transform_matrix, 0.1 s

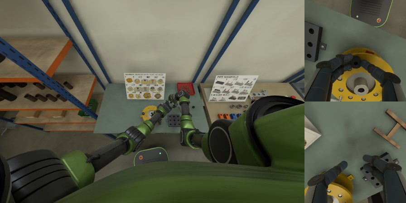R 537 -290 918, 0 0 -100, -66 -75 0, 34, tips 0 -26 145, 12 25 146, -12 25 147. L 410 -110 904, -1 -1 -100, -7 100 -1, 16, tips 0 20 144, 12 -13 146, -12 -13 146. Base. Head -11 60. Camera 100 -14 1827, 49 -9 -87, -19 -98 0
right matrix: 0.749 -0.663 -0.005 0.537 -0.663 -0.749 0.002 -0.290 -0.005 0.001 -1.000 0.918; gripper: 0.034; thumb: 0.000 -0.026 0.145; index: 0.012 0.025 0.146; middle: -0.012 0.025 0.147
left matrix: -0.998 -0.068 -0.009 0.410 -0.068 0.998 -0.014 -0.110 0.010 -0.013 -1.000 0.904; gripper: 0.016; thumb: 0.000 0.020 0.144; index: 0.012 -0.013 0.146; middle: -0.012 -0.013 0.146
base: 0.000 0.000 0.000
head: -0.186 1.050

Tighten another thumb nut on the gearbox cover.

right matrix: 0.749 -0.663 -0.004 0.537 -0.663 -0.749 0.002 -0.290 -0.004 0.002 -1.000 0.918
left matrix: -0.803 0.596 -0.005 0.409 0.596 0.803 -0.001 -0.111 0.003 -0.003 -1.000 0.904; gripper: 0.002; thumb: 0.000 -0.012 0.127; index: 0.012 0.013 0.132; middle: -0.012 0.014 0.132
